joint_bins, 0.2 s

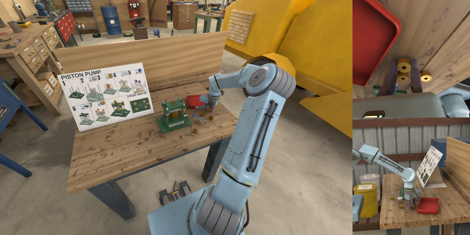R joints 57 44 41 92 -51 66 -150, 533 -292 23, 1 -1 -100, -81 -59 0, 27. Torso joints 381. Base. Camera 17 153 573, 67 -28 -69, -38 -92 0

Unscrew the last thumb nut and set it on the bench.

127 130 127 129 127 125 130 65 128 128 128 128
